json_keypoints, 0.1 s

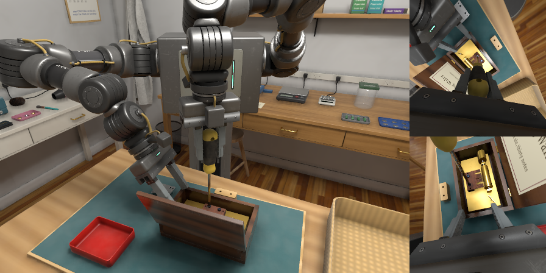R 525 -85 82, 21 53 -82, 93 -36 0, 59. L 545 -5 210, 0 1 -100, -28 96 1, 33. Camera 1002 -7 488, -88 -2 -47, -1 100 -1
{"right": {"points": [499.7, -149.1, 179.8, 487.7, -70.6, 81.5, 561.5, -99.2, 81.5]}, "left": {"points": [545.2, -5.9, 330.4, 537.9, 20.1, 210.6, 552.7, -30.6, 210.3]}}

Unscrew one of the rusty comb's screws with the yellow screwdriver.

{"right": {"points": [500.1, -148.6, 175.8, 487.5, -70.6, 77.1, 561.7, -99.2, 77.1]}, "left": {"points": [545.7, -4.6, 328.3, 538.1, 2.6, 208.3, 552.9, -11.4, 208.3]}}
